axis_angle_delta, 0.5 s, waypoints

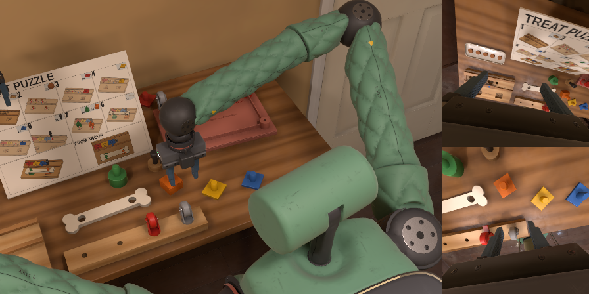R 517 92 126, 1 0 -100, -2 -100 0, 51. L 778 492 308, 0 0 -100, 0 -100 0, 110. Camera -410 417 1231, 63 -29 -71, -43 -90 -1

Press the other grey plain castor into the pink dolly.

right position: -5.5 1.8 -2.0; rotation: -0.10 0.14 -0.99 0.9
left position: 0.0 0.0 0.0; rotation: 0.74 -0.67 -0.05 0.1
